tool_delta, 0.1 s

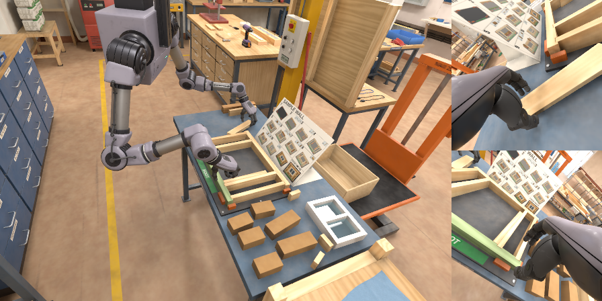R 50 735 723, 0 100 0, 91 0 42, 58, tips 15 10 124, 24 83 125, 5 83 125, -11 40 66, -27 38 59. L 208 875 1361, 0 100 0, -77 0 64, 54, tips 15 -12 124, 24 -81 125, 5 -81 125, -11 -40 66, -27 -37 59. Base. Camera 894, 5 64 77, 100 -8 0

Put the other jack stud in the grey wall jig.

R500500500500500500499t500500500i500500500m500500500r500500500l500500500 L500500508500500500499t500500500i500500500m500500500r500500500l500500500 B500500500
